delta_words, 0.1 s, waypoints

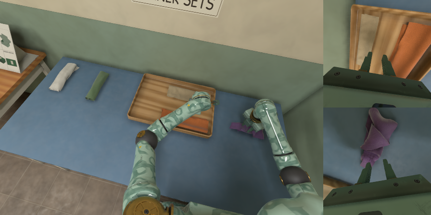R 516 796 384, 12 99 4, 38 -1 -92, 34. L 229 756 501, 12 86 50, -19 52 -84, 29. Base. Camera 874, 4 85 53, 100 -5 0

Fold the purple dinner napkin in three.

R down 4 away 2 cw 9 tipleft 1 L down 1 tipaway 1 B500499500
